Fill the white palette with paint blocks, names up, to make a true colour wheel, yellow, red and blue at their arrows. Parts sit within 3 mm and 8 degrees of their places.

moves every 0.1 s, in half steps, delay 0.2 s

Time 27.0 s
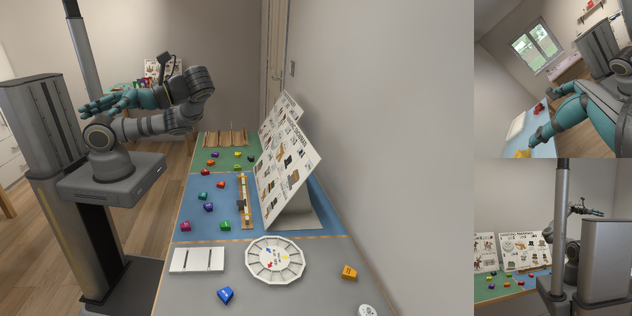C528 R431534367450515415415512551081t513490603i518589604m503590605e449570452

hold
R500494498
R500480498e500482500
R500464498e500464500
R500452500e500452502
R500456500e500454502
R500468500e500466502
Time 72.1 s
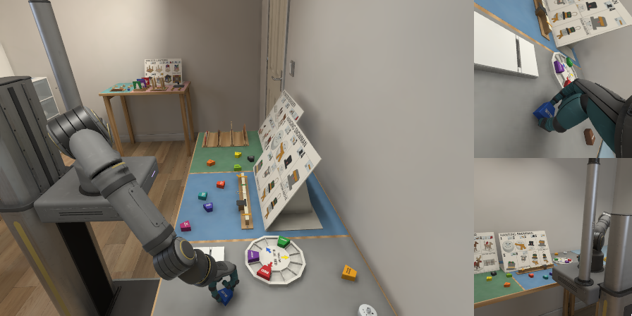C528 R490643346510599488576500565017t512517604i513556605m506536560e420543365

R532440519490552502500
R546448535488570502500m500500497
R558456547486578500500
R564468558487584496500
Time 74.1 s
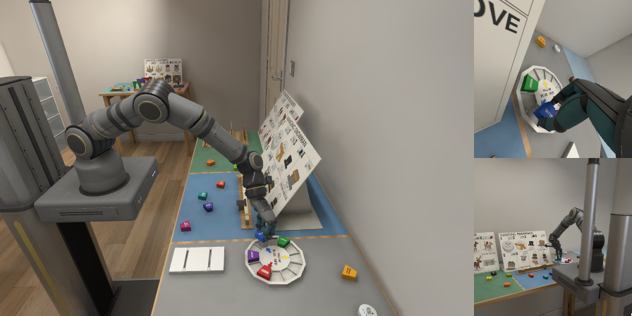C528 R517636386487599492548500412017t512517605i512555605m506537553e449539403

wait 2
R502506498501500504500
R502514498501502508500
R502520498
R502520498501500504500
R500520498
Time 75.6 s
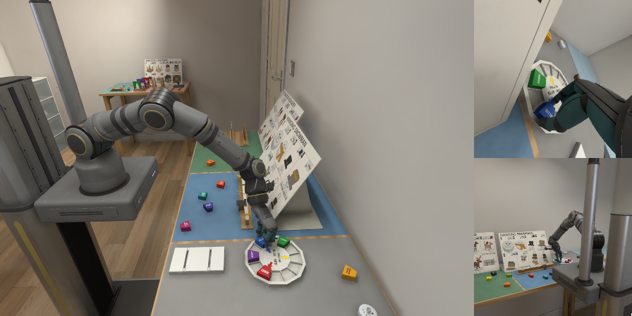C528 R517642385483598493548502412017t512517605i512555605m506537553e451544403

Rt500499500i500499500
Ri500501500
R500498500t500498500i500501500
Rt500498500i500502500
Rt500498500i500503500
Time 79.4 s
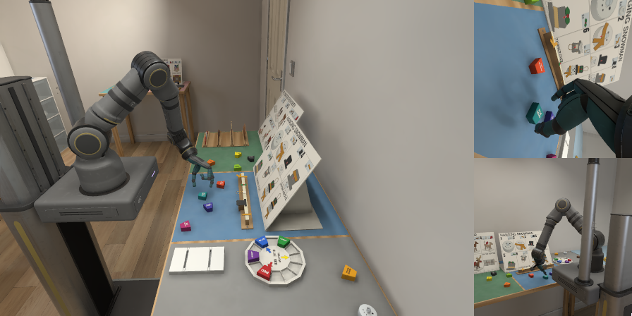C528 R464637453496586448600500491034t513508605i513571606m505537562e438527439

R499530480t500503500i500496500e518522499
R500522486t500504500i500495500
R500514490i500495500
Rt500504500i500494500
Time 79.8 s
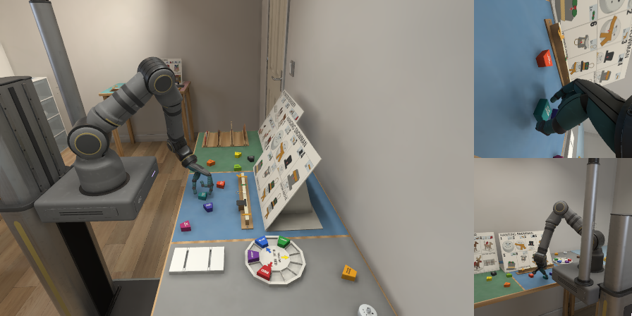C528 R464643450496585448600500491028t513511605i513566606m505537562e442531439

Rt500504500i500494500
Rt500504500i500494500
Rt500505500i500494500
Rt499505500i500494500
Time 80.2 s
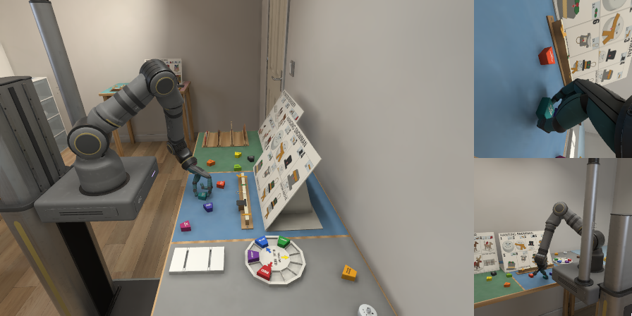C528 R464644449496586448600500492020t513515605i513559606m505537562e442531439

R500496498t499502499i500496499
R502478498502496500500t500507498i501492497m500500499
R508454497502490502500t501513497i502487496m500500497
R531434491503474508500t502515497i502487496
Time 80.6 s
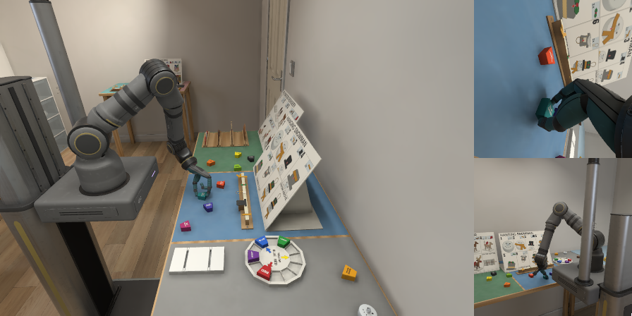C528 R464643449496586449600500492018t513516605i513556605m505537562e441531439

R558428482505456515500t501515497m500500497
R583434464506440521500m500500497
R599446447508432523500i501487496
R603460424508430521500m500500497
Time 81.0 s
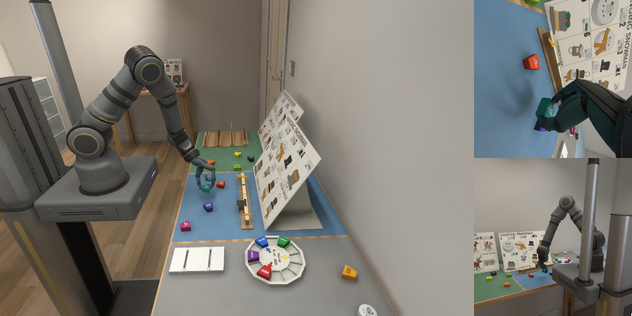C528 R473632447501587451599507515016t513517604i513556605m505537558e433518429

R598468405507430519500
R591476386507432517500
R582480373507434515500m500500498
R576486360506436511500
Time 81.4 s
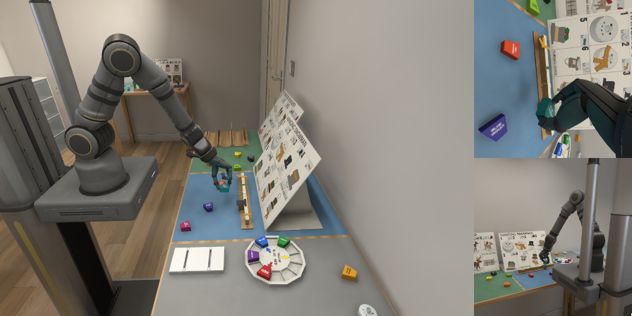C528 R490626433510590457582517554017t513517604i512555605m505537556e427513416

R569490353505436507500
R569496353508434499500m500501498e519550383
R572502358511432492500e526568384
R579516378515432483500
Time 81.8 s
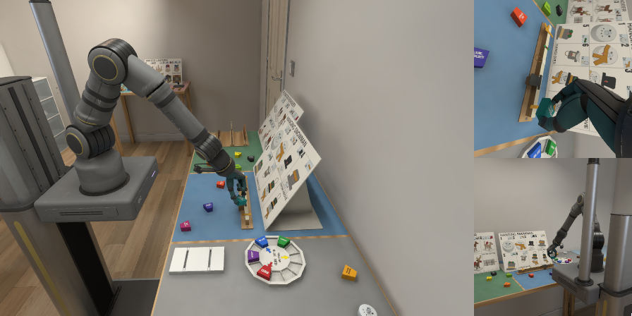C528 R503624408521592466554519582017t513517604i512555605m505537554e429517400

R581532402516434475500
R574548431517442471500
R562554457516452471500
R541550479511468478500
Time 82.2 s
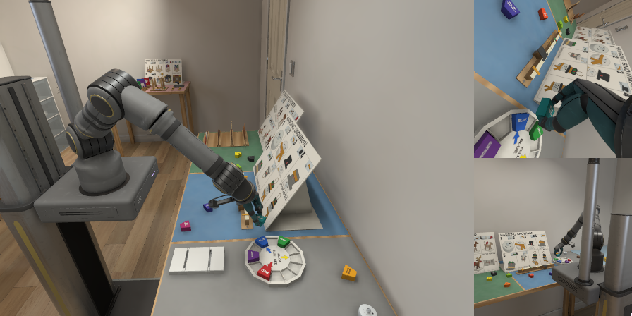C528 R518628391541590487518506598017t513517604i512555605m505538552e435536381

R523540494506480487500
R510524498503490493500
hold
hold
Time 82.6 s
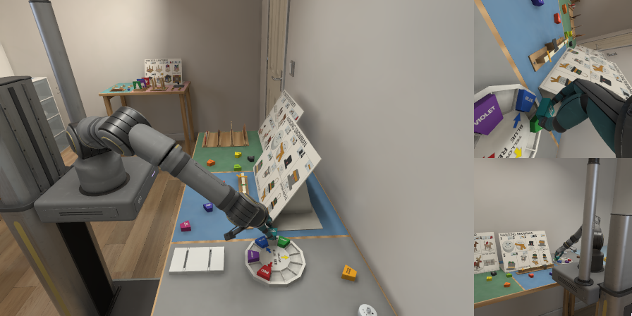C528 R523636388551586499503499600017t513517604i512555605m505538552e439550376

hold
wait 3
R501500504497506494500
R501504504493512493500
R501508504493512493500
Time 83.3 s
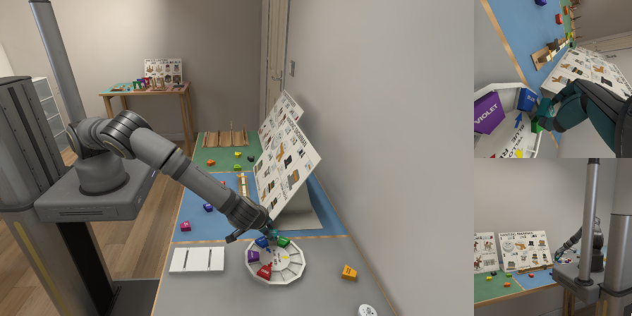C528 R524636388552585499503500600017t513517604i512555605m505538552e439550376

R501512504495508495500
R500518502497504496500
R500520500
R500520500
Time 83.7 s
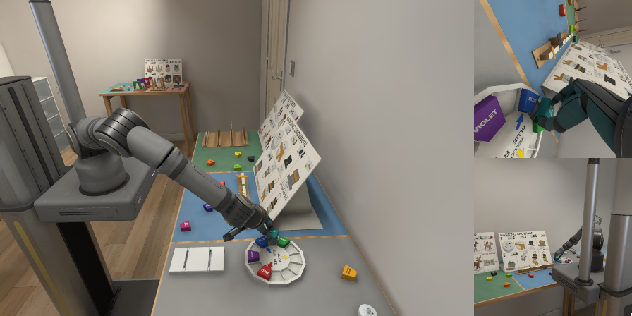C528 R524638389555583493509503600017t513517604i512555605m505538552e437549375

R500516500
R500514500
R500508500
hold
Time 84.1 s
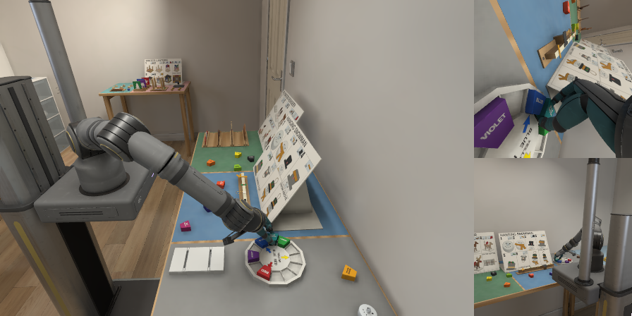C528 R524641389555583493509503600017t513517604i512555605m505538552e438551375

hold
hold
Rt502511498i502491498
Rt501504499i501497499
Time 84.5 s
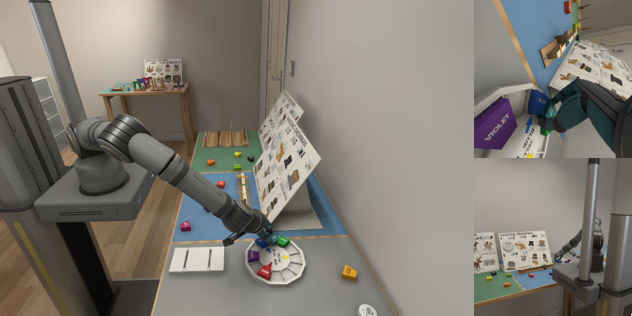C528 R524642389555583492509503600017t512517604i512555605m505538552e438552375

Rt500499500i500501500
Rt500499500
Rt500499500i500502500
R500498500t500498500i500502500
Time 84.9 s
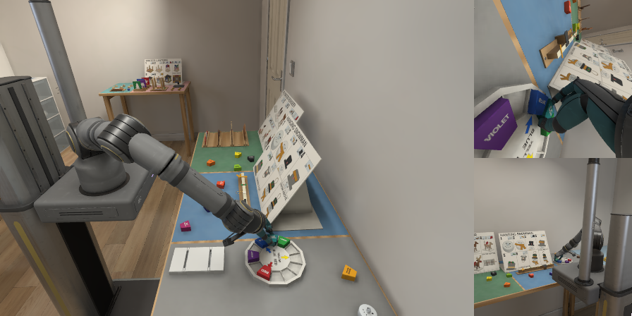C528 R524642389555583492509503600020t512515604i513557605m505538552e438552375

Rt500495500i500507500m500500502
Rt500490500i500513500m500499505
Rt500490500i500513500m500498506
R500486500t500495500i500509500m500499506
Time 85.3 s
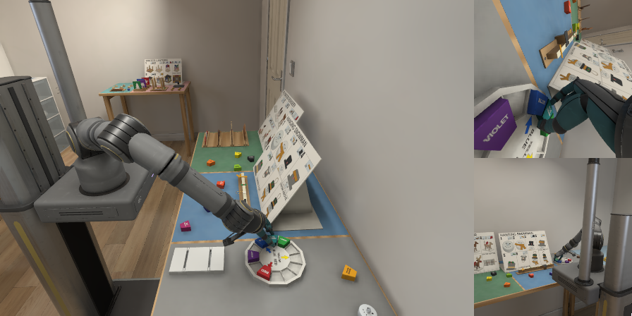C528 R524642389555583492509503600028t512510605i513564605m505537554e438551375

R500464500m500500505
R490444526498502502500
R476438565495502505500i500501500
R461446606493502505500m500500501
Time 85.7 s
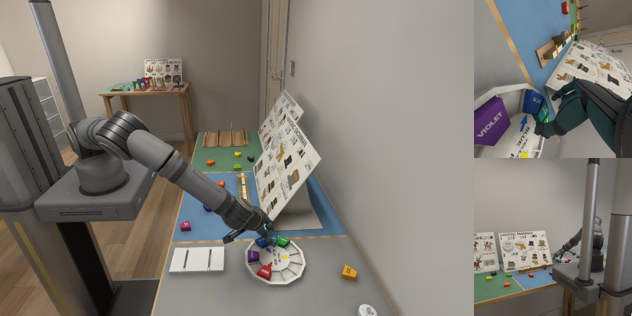C528 R524637390555583492509503600037t512505605i513573605m505536561e437547375

R451460634489502508500
R445476649489504508500
R446488655489504508500
R449494658491504508500
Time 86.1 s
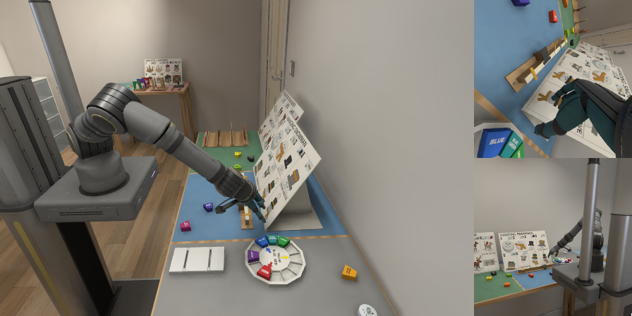C528 R516629411552584486511509599037t512505605i513573605m505536562e434533382

R455496659491504510500
R462498662493506509500
R470498663497506507500
R476498662501506506500
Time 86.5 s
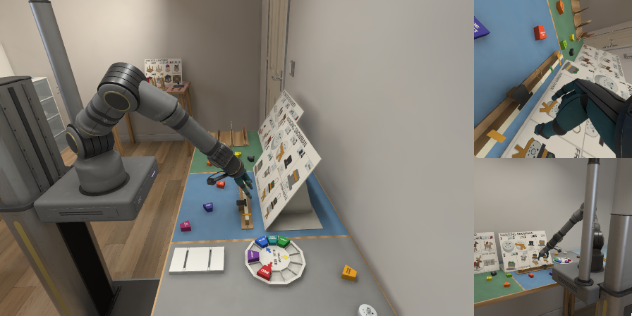C528 R508629439547586480513515598037t512505605i513573605m505536562e437526396

R482498661503508504500
R486498662505508503500
R488500662507508503500
R486498662508508501500
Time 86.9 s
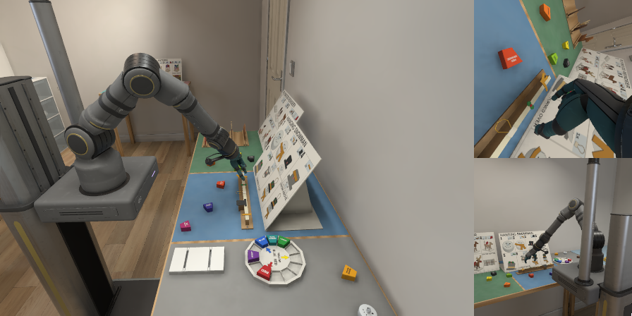C528 R504629467543588478518515597037t512505605i513573605m505536562e441525417

R484498663510508498500e487522620
R478498662512508498500e478526615
R472500661512508496500e468532615
R463500660511508494500e456536617
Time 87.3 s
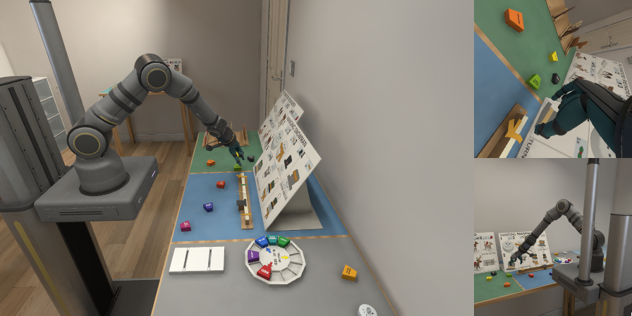C528 R502629495542589481523510597037t512505605i513573605m505536562e439528439

R459500659511508494500e465544597
R459504647509508494500e481554572
R466512627507508495500
R479518595506506497500
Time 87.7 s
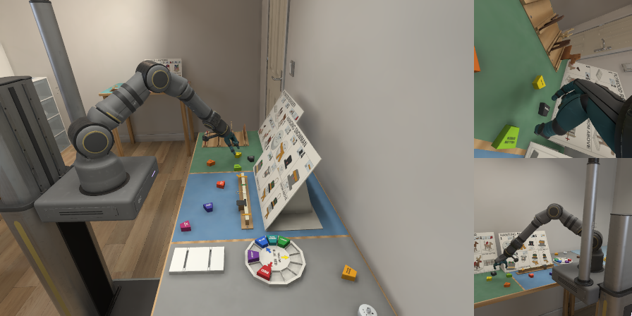C528 R496629523543589484528503596037t512505605i513573605m505536562e433535457

R492520560
R501518530
R502510512
hold
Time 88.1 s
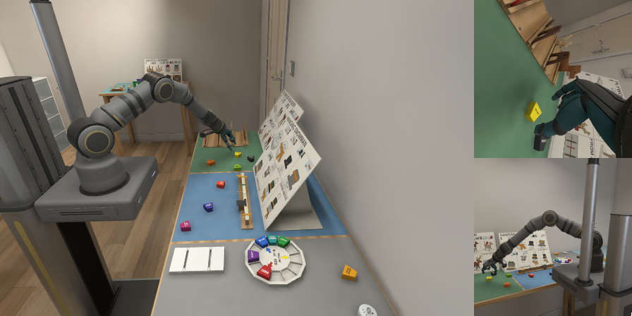C528 R493633536544589485531501595037t512505605i513573605m505536562e434544463

hold
hold
hold
hold
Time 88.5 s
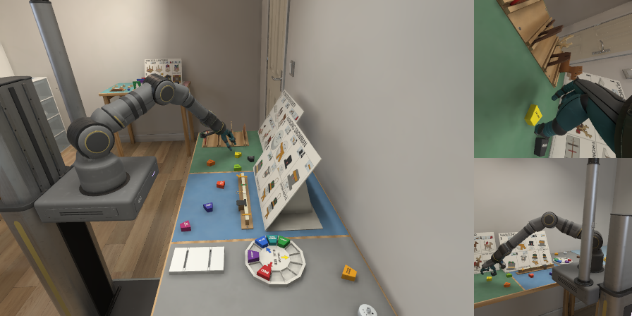C528 R493634537544588485531500595037t512505605i513573605m505536562e434545463

R508510497t500503500i500496500
R513522494502500498500t500504500i500495500
R519536493t500504500i500495500
R521540492t500504500i500495500
R521538492t500504500i500495500
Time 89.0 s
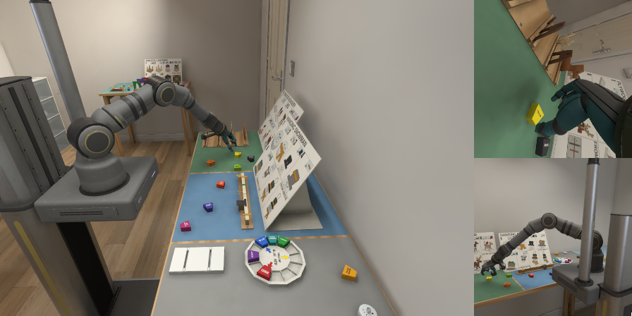C528 R495637536545588486531500595032t512508605i513569605m505536562e434547464

R517530493t500504500i500495500
R511520494t500504500i500495500
R507512495t500504500i500495500
Rt500504500i500495500
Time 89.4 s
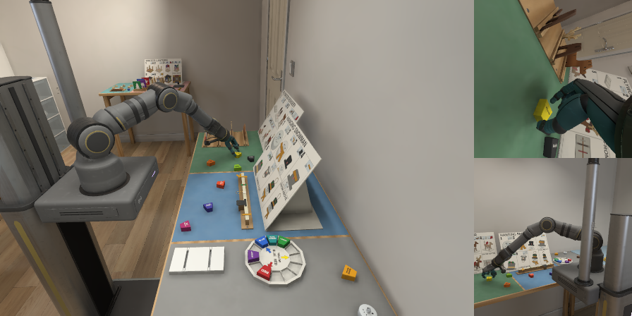C528 R498643535545588486531500595025t513513605i513563605m505536562e435553465

Rt500504500i500495500
Rt500504500i500495500
Rt500505500i500495500
Rt500503499i500497499
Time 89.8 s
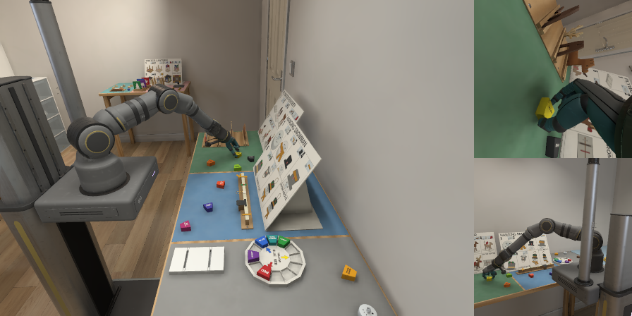C528 R498644535545588486531500595018t513517605i513558606m505536562e436553465

Rt500508499i501492498m500500499
Rt501513497i502488496m500500497
Rt501514497i502487496
Rt501515497i502486496m500500497
Rt501514497m500500497
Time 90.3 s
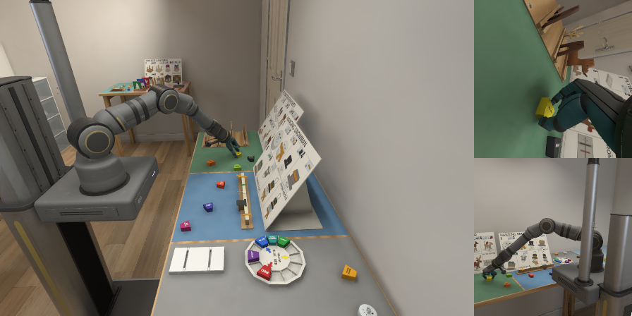C528 R498644535545588486531500595016t513518604i513556605m505536559e436553465

hold
Rm500500497
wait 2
R499478496500502500500m500500498
R500456490500504500500
R506436461498512500500
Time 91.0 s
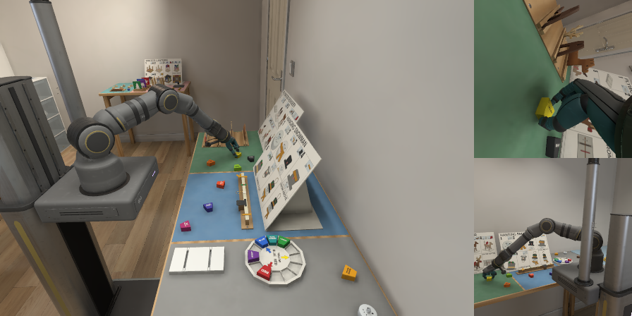C528 R498643535545588486531500595016t513518604i513556605m505536555e436553465

R510430423494522499500m500501499
R512438387491528497500
R514452364491530495500
R514468350491532495500
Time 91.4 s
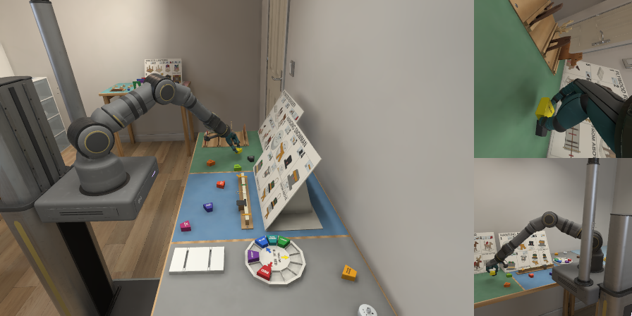C528 R500632524544587479541502591016t513518604i513556605m505537553e434540460

R513478344491532495500
R509486343493532495500
R508490341497530492500
R504492341498530490500
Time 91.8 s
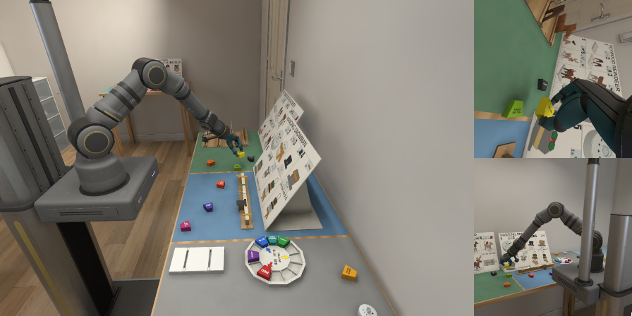C528 R502627498542585467557504582016t513518604i513556605m505537553e431528452

R504492341502530489500
R500492340504530489500
R500492340509530490500
R498490340513530490500
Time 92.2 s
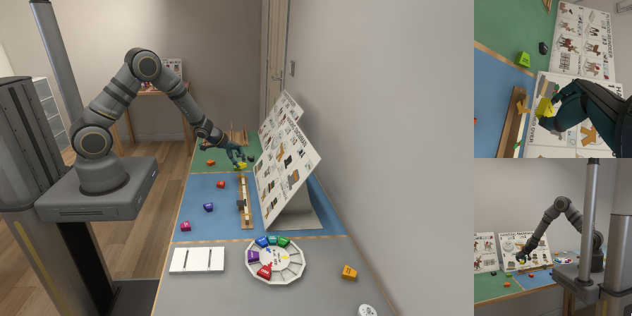C528 R502625470540583461571499571016t513518604i513556605m505537553e431521442

R496490341514532490500
R496492341518532489500
R498492340520532489500
R502494342521530491500
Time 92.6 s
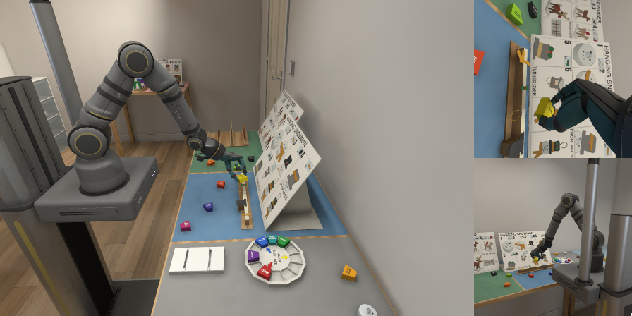C528 R502624443538583460582488556016t513518604i513556605m505537553e430517430

R509496343521530492500
R519498343522532496500
R531500343520534501500
R550504350517534505500
